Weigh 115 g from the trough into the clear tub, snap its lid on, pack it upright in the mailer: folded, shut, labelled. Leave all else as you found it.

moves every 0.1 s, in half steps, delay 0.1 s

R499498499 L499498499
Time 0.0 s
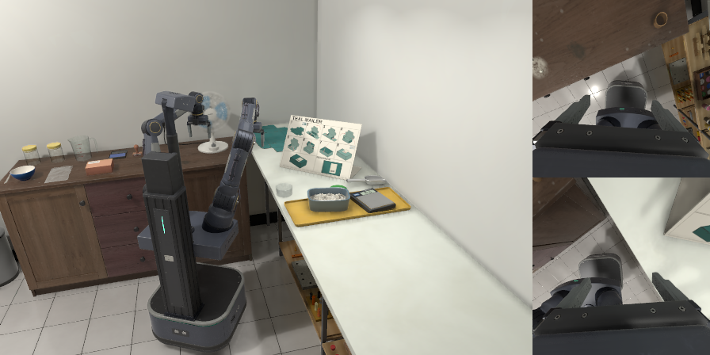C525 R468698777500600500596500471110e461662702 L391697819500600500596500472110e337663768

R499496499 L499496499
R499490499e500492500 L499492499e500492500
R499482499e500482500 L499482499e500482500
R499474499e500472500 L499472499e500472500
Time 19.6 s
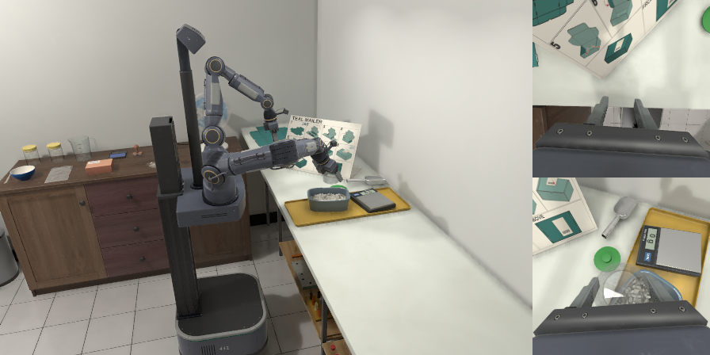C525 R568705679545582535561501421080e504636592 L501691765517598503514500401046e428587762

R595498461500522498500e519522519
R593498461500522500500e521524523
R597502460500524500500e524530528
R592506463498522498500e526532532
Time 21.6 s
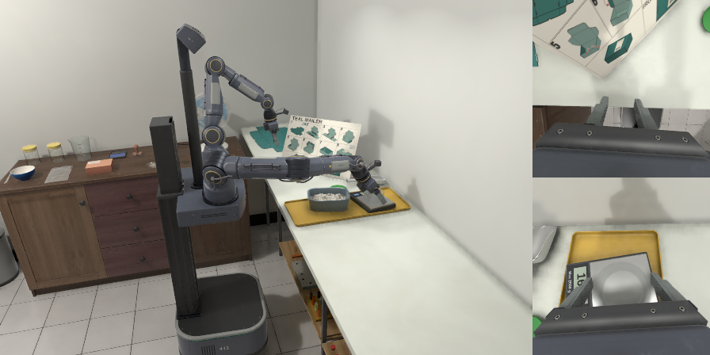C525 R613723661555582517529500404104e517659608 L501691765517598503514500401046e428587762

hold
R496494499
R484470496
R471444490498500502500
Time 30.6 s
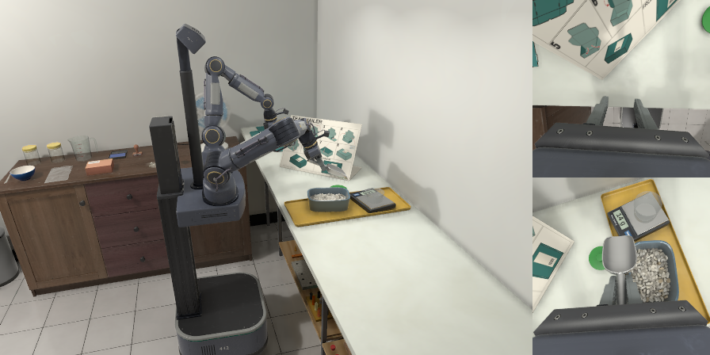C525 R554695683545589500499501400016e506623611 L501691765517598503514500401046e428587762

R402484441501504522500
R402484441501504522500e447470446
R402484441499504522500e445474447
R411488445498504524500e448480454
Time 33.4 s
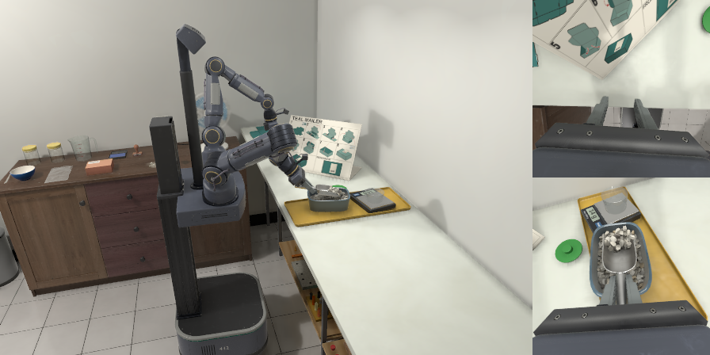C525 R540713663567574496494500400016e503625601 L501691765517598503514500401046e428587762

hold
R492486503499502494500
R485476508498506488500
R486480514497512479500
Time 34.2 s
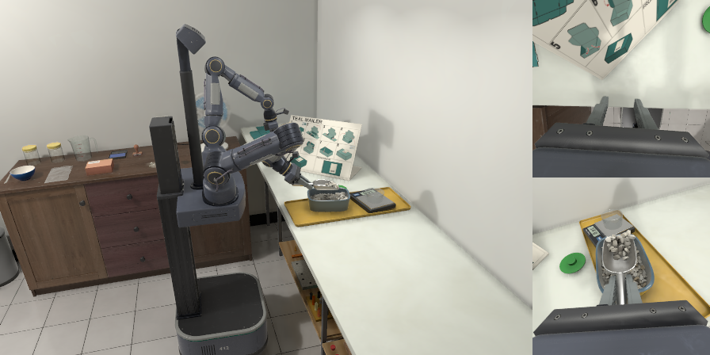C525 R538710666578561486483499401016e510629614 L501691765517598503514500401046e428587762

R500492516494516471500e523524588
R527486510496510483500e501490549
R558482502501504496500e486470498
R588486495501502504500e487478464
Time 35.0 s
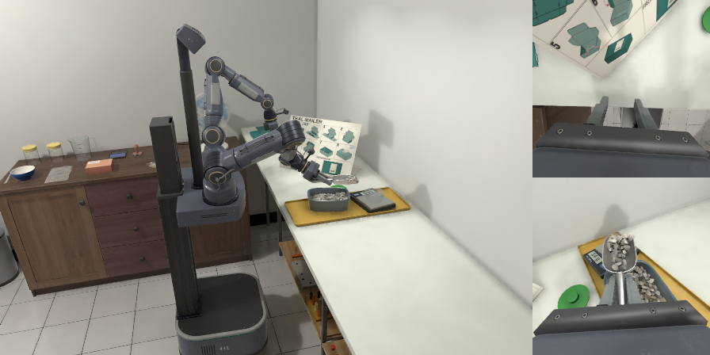C525 R564707669583550475471500404016e512629622 L501691765517598503514500401046e428587762

R577510497501500506500
R545502496504500517500
R519486497508500527500
R505476497511498534500
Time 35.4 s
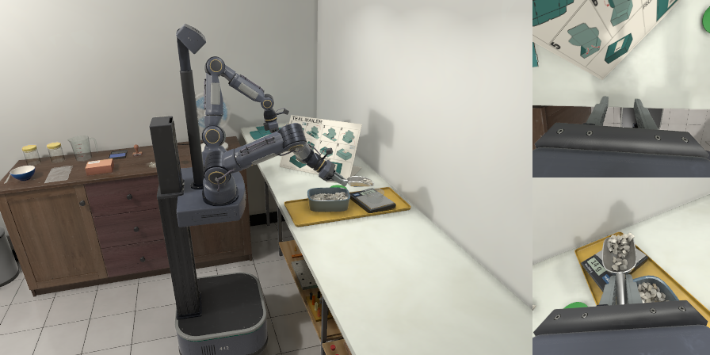C525 R578708669577559476471499404016e513632621 L501691765517599503514500401046e428587762

R502476498511498536500e488490470
R507474497511500536500
R507472497511500534500
R504472499510500530500
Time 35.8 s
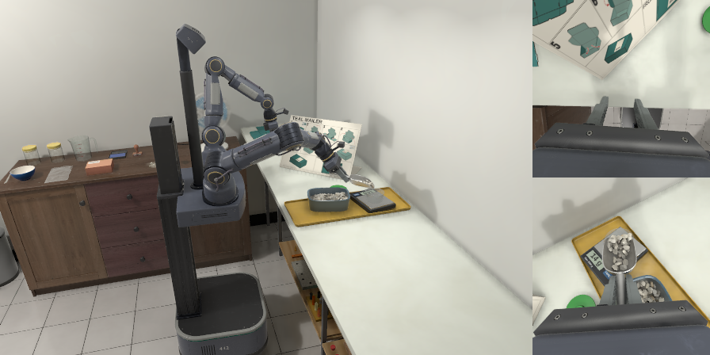C525 R580703668559579482472500404016e510629615 L501691765517598503514500401046e428587762

R504474499508500525500
R507476497507500523500
R511476496507500523500
R515474494507500523500
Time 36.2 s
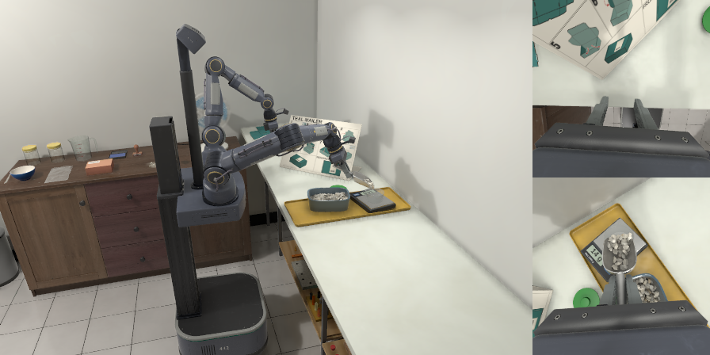C525 R581698668542590487472500404016e510629614 L501691765517598503514500401046e428587762

R515474494508500525500
R515474494508500527500
R517474492506500525500
R517474494506500525500
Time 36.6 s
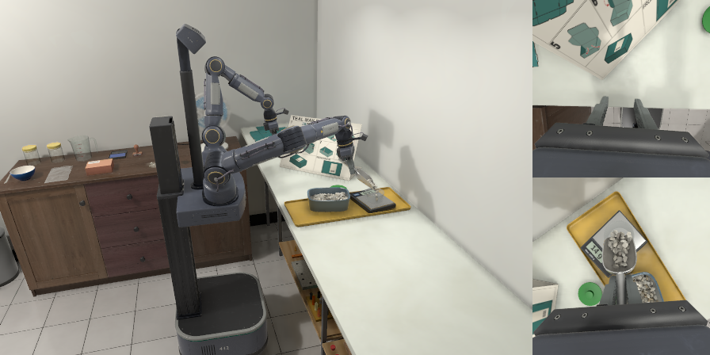C525 R585693667523597493472500404016e513633617 L501691765517598503514500401046e428587762

R513478496507500523500
R507486497504500513500
hold
R498498498500500500500
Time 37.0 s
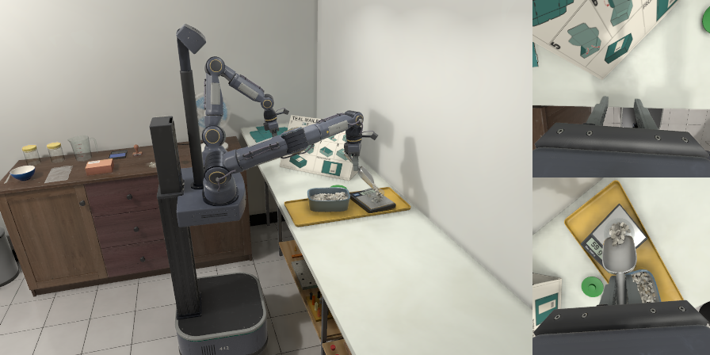C525 R588690666510599497472500404016e516637625 L501691765517598503514500401046e428587762

hold
hold
hold
hold
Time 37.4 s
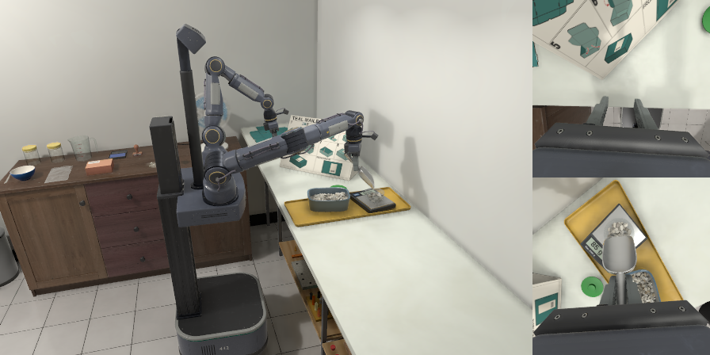C525 R588690666510599497472500404016e516637625 L501691765517598503514500401046e428587762

hold
hold
hold
hold
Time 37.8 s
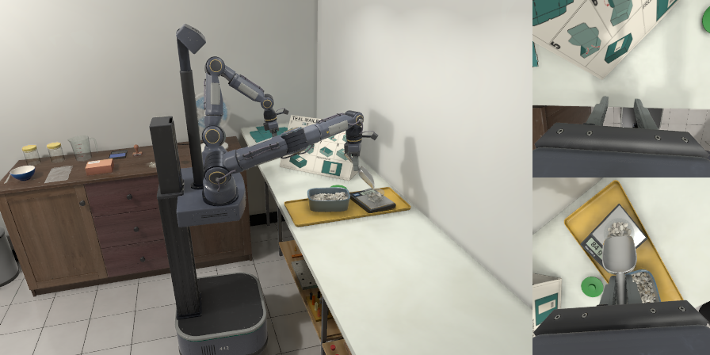C525 R588690666510599497472500404016e516637625 L501691765517598503514500401046e428587762

R492498499
R460498496500496498500e490486458
R424498495501492496500e475470424
R400496491499490496500e462458416
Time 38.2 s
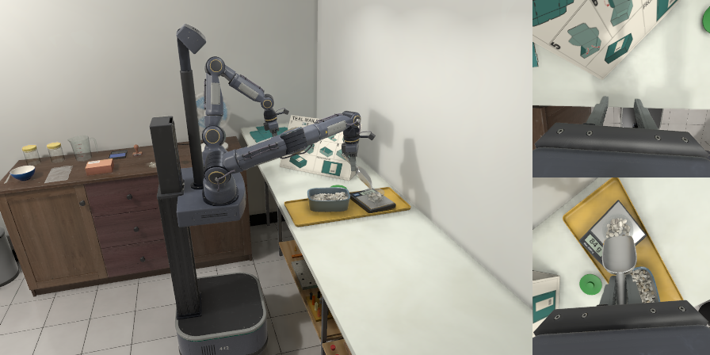C525 R585690666511599497473500404016e515636622 L502691765517599503514500401046e428587762

R394498491499490496500e458458427
R394500493499490496500e455460437
R394500495501490496500e454460445
R394498495501490496500e452460453
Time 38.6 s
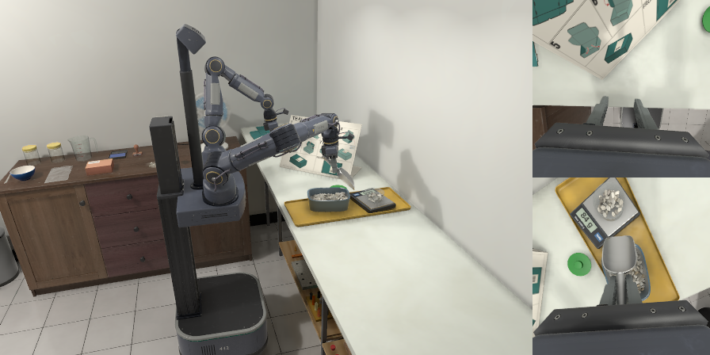C525 R564690664515599497480500402016e506627605 L501691765517599503514500401046e428587762

R394498493501490496500e451462460
R392500492499490496500e450462466
R392498492499490496500e447460472
R396498495499490496500e449462478
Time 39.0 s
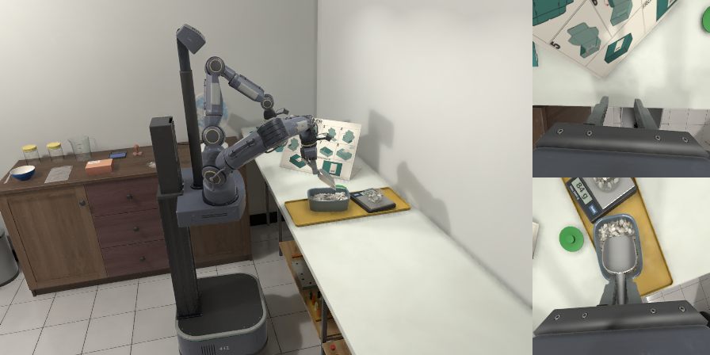C525 R539690663519598498488500401016e495618596 L501691765517599503514500401046e428587762

R400502495500490498500e450464483
R442518496501494510500e488496488
R501538496500498524500e537540495
R533554497502500525500e556558502
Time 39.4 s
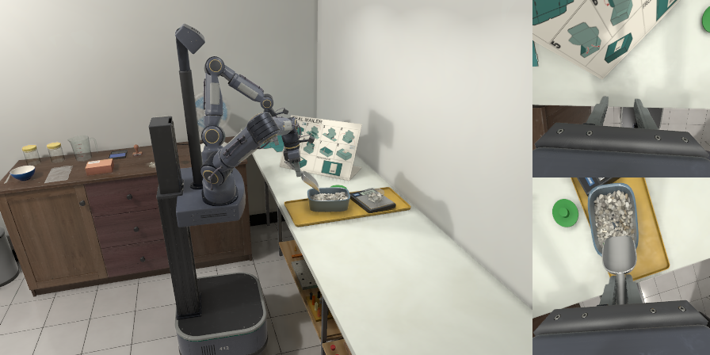C525 R523693662516599499494500400016e487612592 L501691765517598503514500401046e428587762

R533556497502500512500e544548502
R523552497500500498500
R516550498499500490500
R520544499499500482500
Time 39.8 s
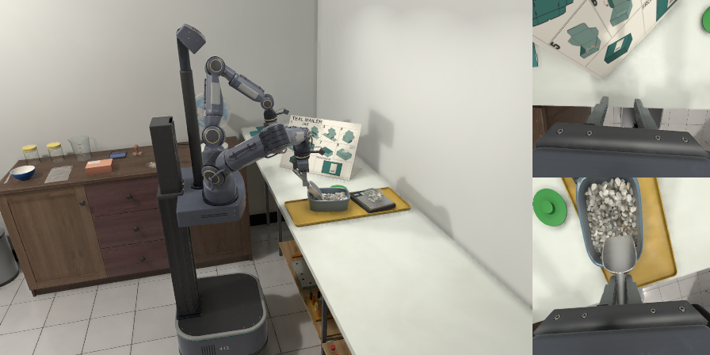C525 R530705661509600500494500400016e496622592 L501691765517598503514500401046e428587762

R529540498498500475500
R537536497498500471500e513510508
R539532496499500467500e513512508
R537528495497500465500e512510512
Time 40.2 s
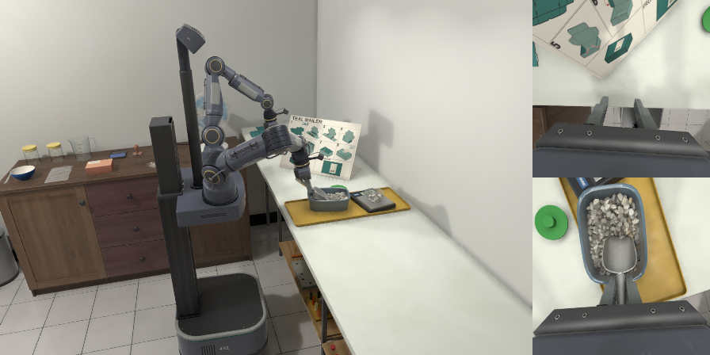C525 R537713661527596499494500400016e498624594 L501691765517598503514500401046e428587762

R533526497497500463500e516512516
R527522496497502463500
R519510497497502465500
R508496497497502463500
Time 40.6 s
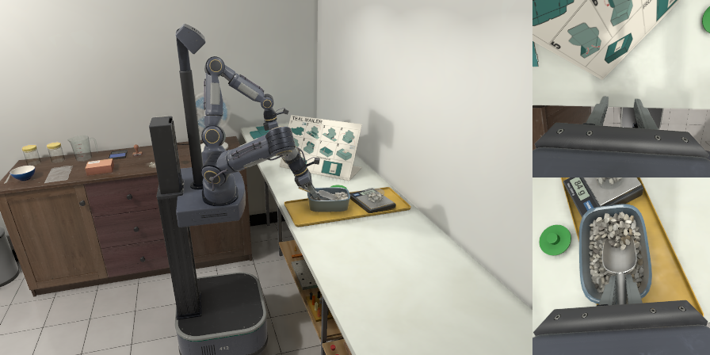C525 R542718661547588498495500400016e501626596 L501691765517598503514500401046e428587762

R498486500497500463500
R486472502498500473500
R477464503500500486500
R480472501
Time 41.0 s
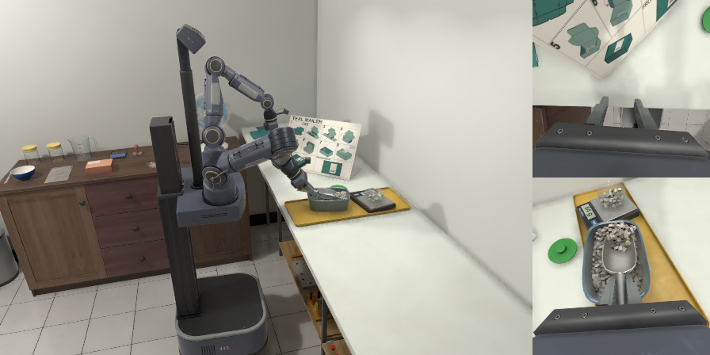C525 R542717660566575496494500400016e504627599 L501691765517599503514500401046e428587762

R490488499
hold
hold
hold
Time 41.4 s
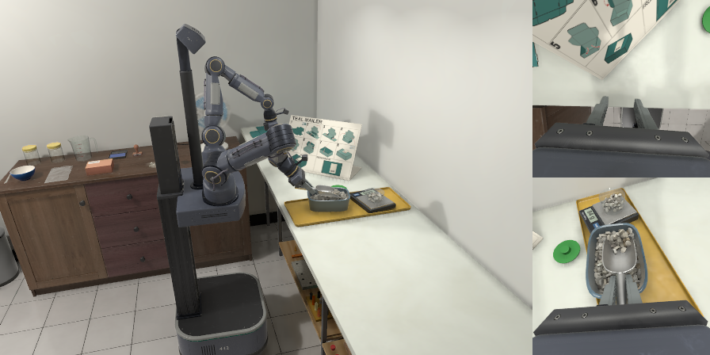C525 R540713661567574496494500400016e502625599 L501691765517598503514500401046e428587762

hold
hold
R498498502
hold
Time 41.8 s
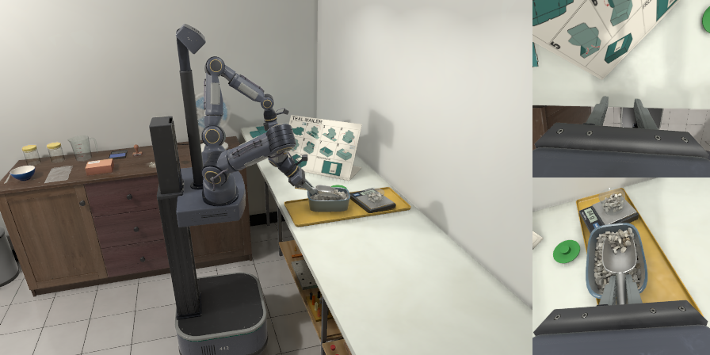C525 R540713661567574496494500400016e502625599 L501691765517598503514500401046e428587762

hold
hold
hold
R490488503499502494500
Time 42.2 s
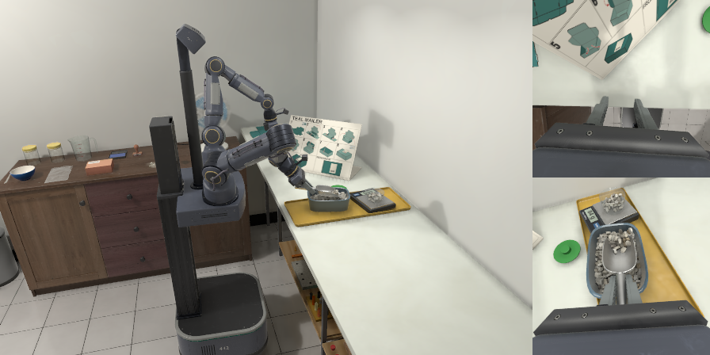C525 R540713661567574496494500400016e502625599 L501691765517598503514500401046e428587762

R485478508498506488500
R486480514495512479500
R493488517494516473500
R497494520494518471500
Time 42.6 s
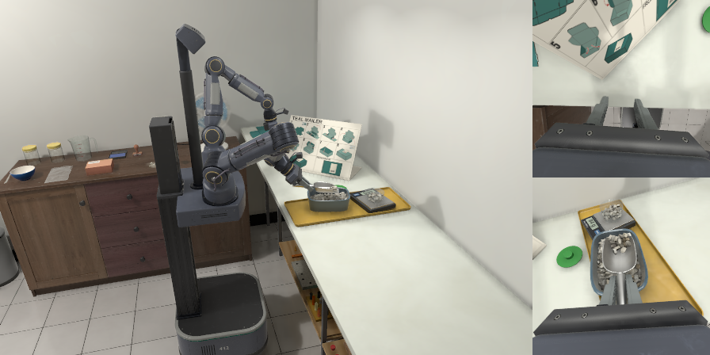C525 R538710663574566490488499401016e505625604 L501691765517598503514500401046e428587762

R497494520494518469500
R495494518494518469500
R500490516496516471500e524526582
R527486510498510484500e502490545
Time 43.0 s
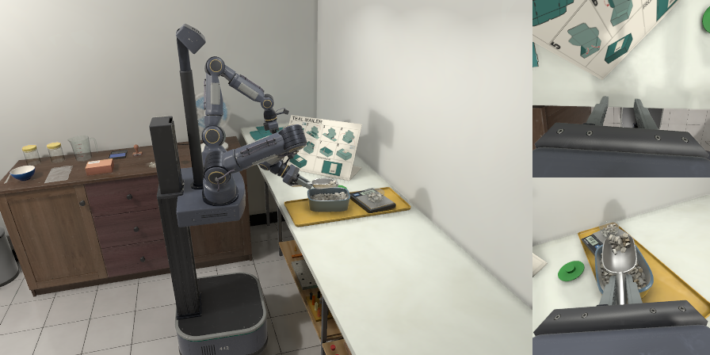C525 R538709666584550479476499403016e514633622 L501691765517598503514500401046e428587762

R560482505501504496500
R589486501501502506500
R605492501503500508500
R613498502503498508500
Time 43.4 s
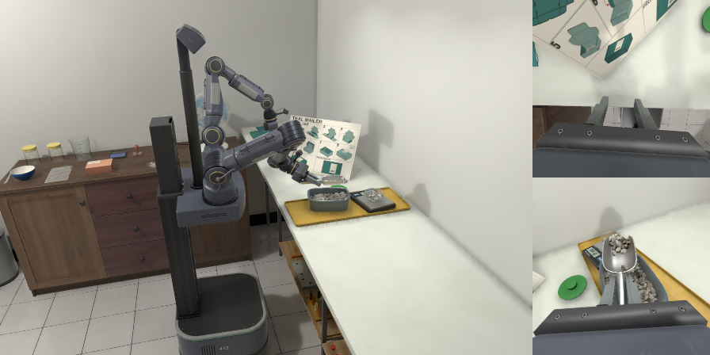C525 R552707668585547474471500404016e513630625 L501691765517598503514500401046e428587762

R611502502503498507500
R597508502501498506500
R581512502503500508500
R547500499506500517500e500508484
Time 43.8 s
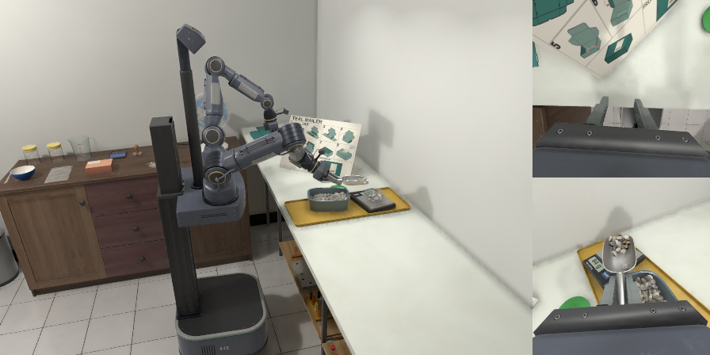C525 R574708669582552475472499404016e513631621 L501691765517598503514500401046e428587762

R521486497508500527500
R505476497511498534500
R502474498511498536500
R503474496511500536500
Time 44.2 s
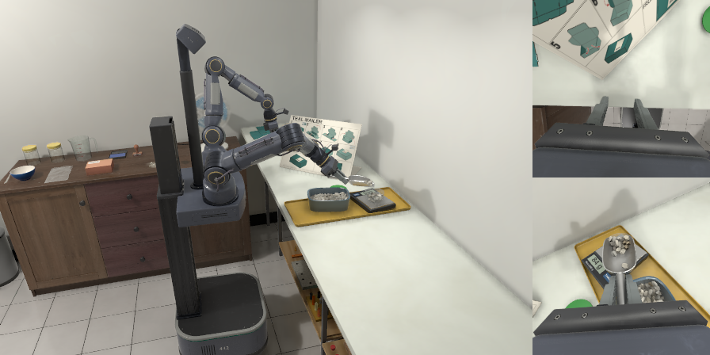C525 R579706669570569479472500404016e512630617 L501691765517598503514500401046e428587762

R502476498511500534500
R502484500507500521500
hold
hold
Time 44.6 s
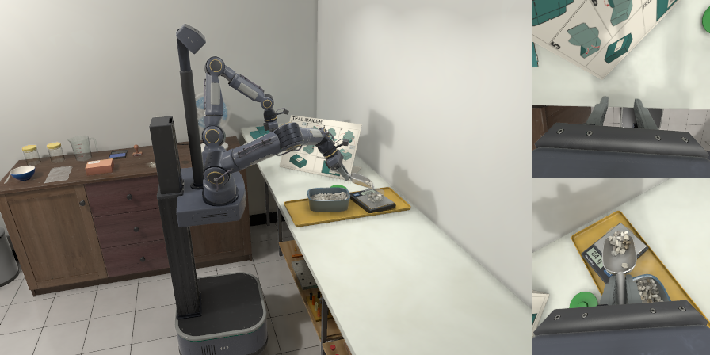C525 R580702668554582484472500404016e510628614 L501691765517598503514500401046e428587762

hold
hold
hold
R509476493507500523500
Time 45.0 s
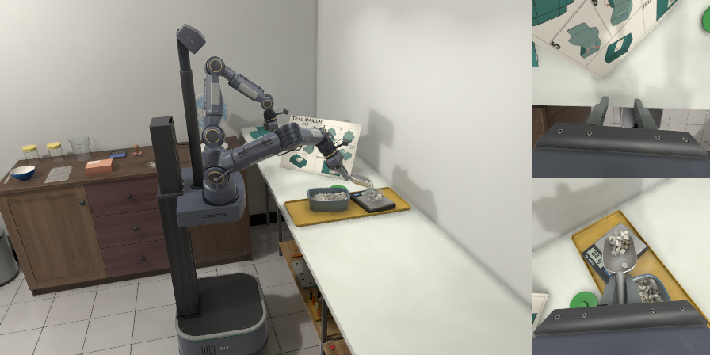C525 R580702669554582484472500404016e510628614 L501691765517598503514500401046e428587762

R515462492511500538500
R502490498503500507500e504508499
R483530506491500468500
R479532505491500466500
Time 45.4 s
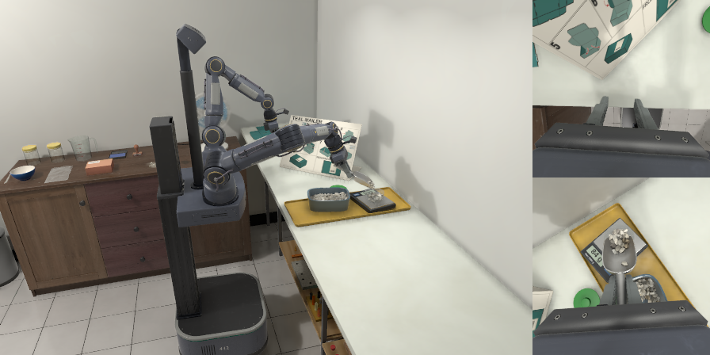C525 R581700668547587486471500404016e511630614 L502691765517599503514500401046e428587762

R489510504498498486500
hold
hold
hold
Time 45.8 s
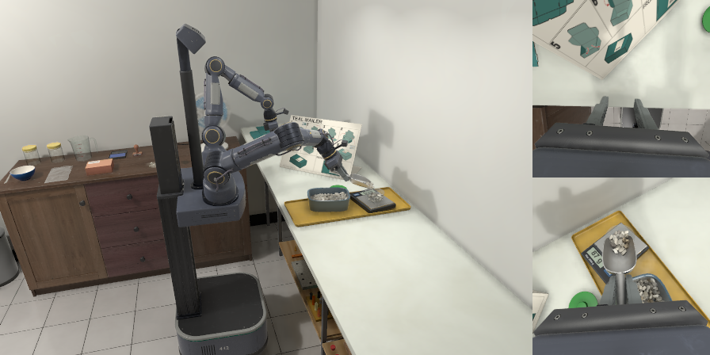C525 R579703669556581484472500404016e510628614 L501691765517598503514500401046e428587762

hold
hold
hold
hold
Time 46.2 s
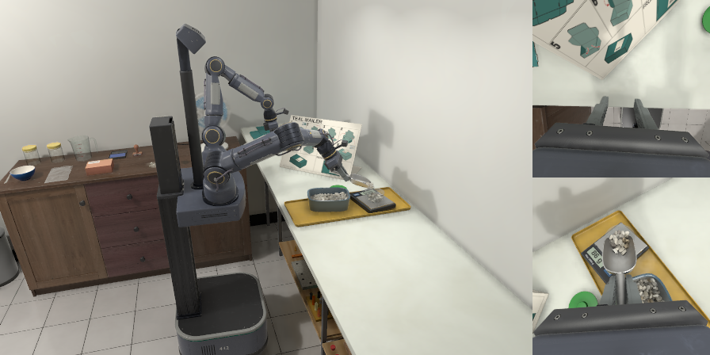C525 R579703669556581484472500404016e510628614 L501691765517598503514500401046e428587762

R500494498500500502500
R511472494506502525500
R522448491513502548500
R511472496508500525500
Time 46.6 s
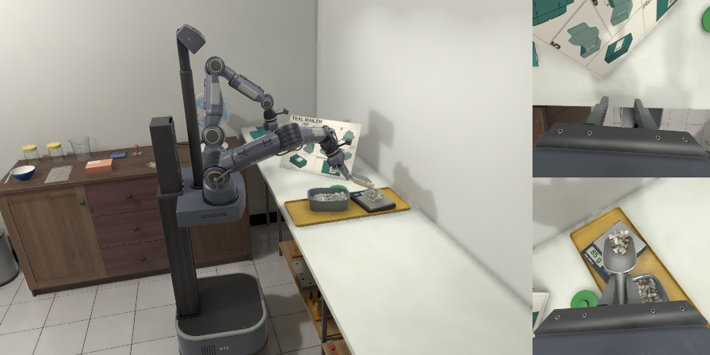C525 R581699668545588486471499404016e510629614 L501691765517598503514500401046e428587762

R487520504493498477500e494492497
R477534505489498462500
R483516506495498479500
hold
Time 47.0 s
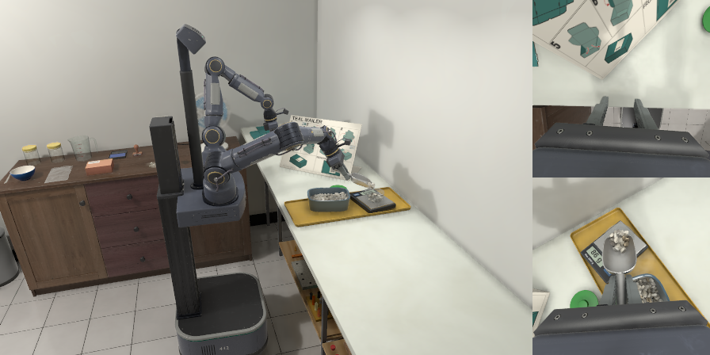C525 R580701668552584485472500404016e510628614 L501691765517598503514500401046e428587762

hold
hold
hold
hold
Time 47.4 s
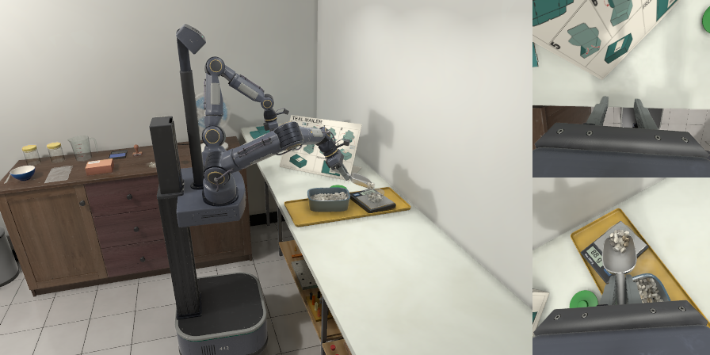C525 R580702669552584484472499404016e510628614 L501691765517598503514500401046e428587762

R513474494507502523500
R526450490513502548500
R515464494511500532500
R490510503498498486500
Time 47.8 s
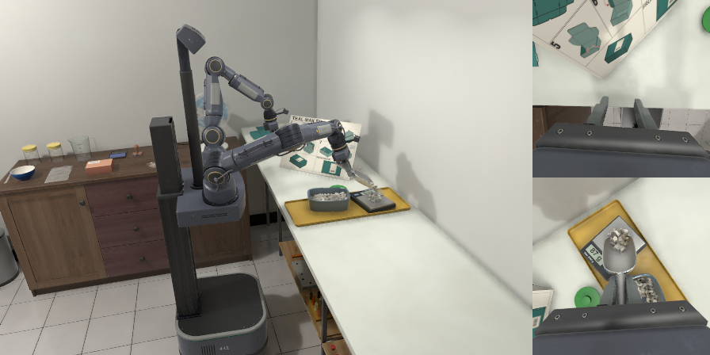C525 R583696667534594489471499404016e511630615 L501691765517598503514500401046e428587762

R475532506489498462500e487480490
R479520505494498475500
R494506501497500492500
hold
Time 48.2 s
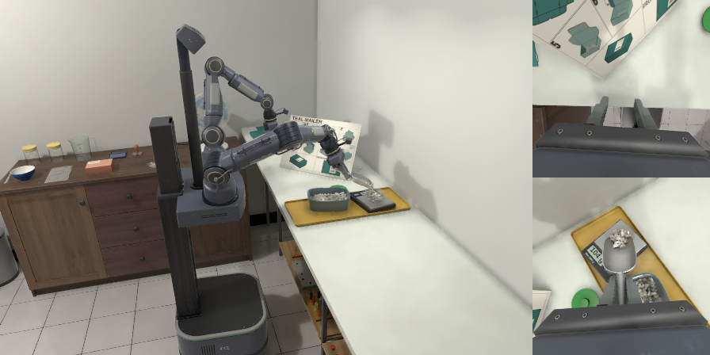C525 R580700668549586486472500404016e509627614 L501691765517598503514500401046e428587762

hold
hold
hold
hold
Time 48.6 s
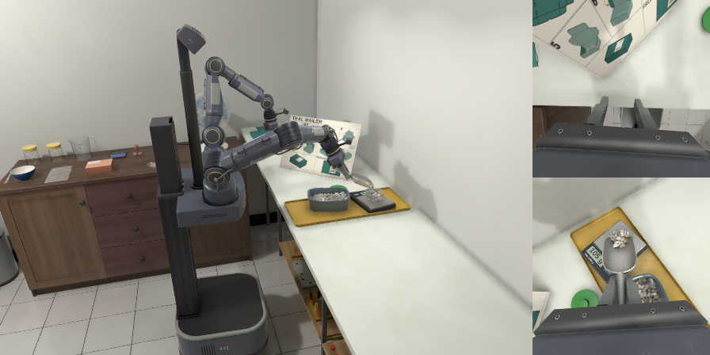C525 R580700668549586485472499404016e510627615 L501691765517598503514500401046e428587762

R511476496507500523500
R519462493513500538500
R504490499503500508500
R481528505491500466500e490482497
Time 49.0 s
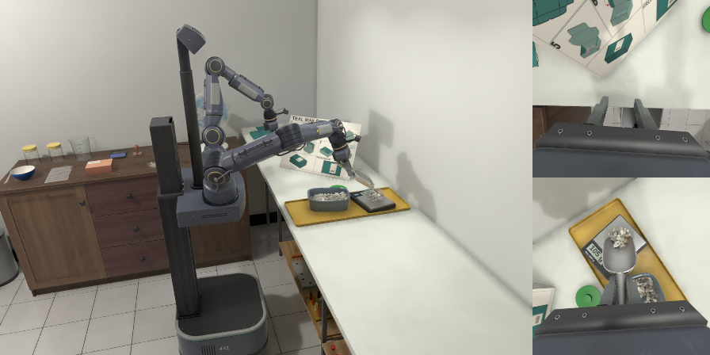C525 R583696667535593490471500404016e511629615 L501691765517598503514500401046e428587762

R477528507491500464500
R488510502
R498500500
R498500500
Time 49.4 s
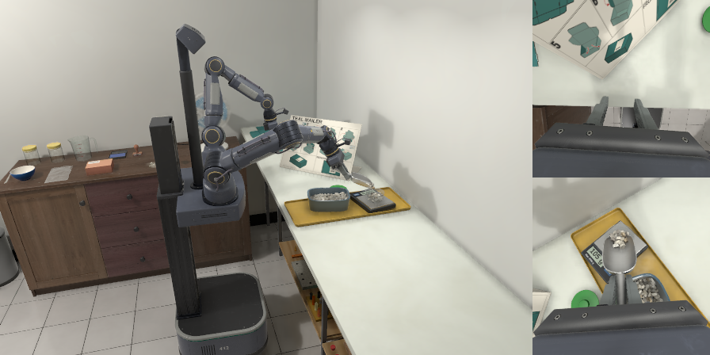C525 R580701668551585485471500404016e509627615 L501691765517598503514500401046e428587762

hold
hold
R511476494505500523500
R526452490511500546500
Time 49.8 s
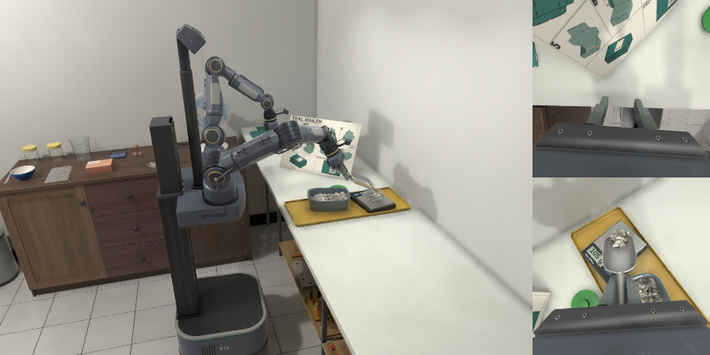C525 R580701668549586485471500404016e509627615 L501691765517598503514500401046e428587762

R519460495513500536500
R492506503499498490500e497498492
R475532506489500462500
R477524505492498471500
